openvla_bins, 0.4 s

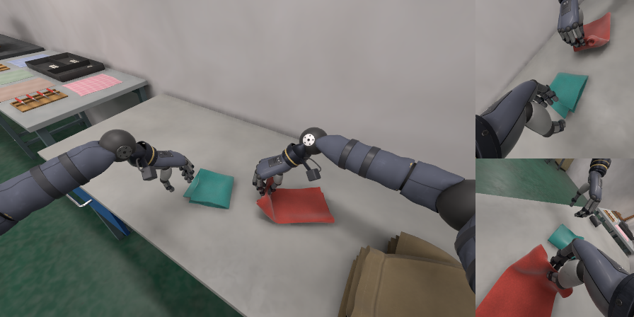R 89 105 664, -4 74 67, -100 -4 -2, 6, tips 15 33 125, 22 55 126, 4 54 127, -13 48 122, -28 49 109. L -178 76 636, 1 74 67, -74 45 -49, 42, tips 15 -18 124, 21 -75 126, 4 -75 126, -13 -76 122, -27 -78 109. Base. Head 0 42. Camera 1389, 0 -74 -67

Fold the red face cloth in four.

140 116 116 128 117 140 0 128 128 128 128 128 128 128 128 128 128 128 128 128 128 128 128 128 128 128 128 128 112 128 128 128 128 128 128 128 128 128 128 128 128 128 128 128 128 128 128 128 128
